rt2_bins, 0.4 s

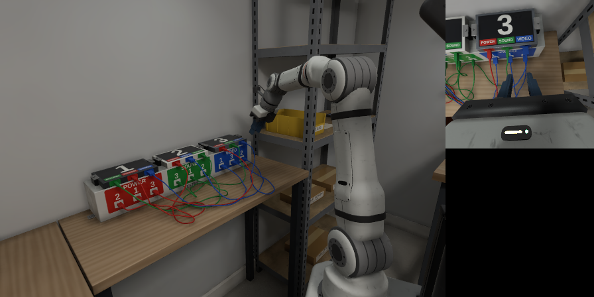R 470 -401 201, 48 -19 -86, -37 -93 0, 30. Camera 94 611 481, 44 -84 -31, -89 -45 -5

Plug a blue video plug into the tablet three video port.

0 117 159 156 129 131 128 186
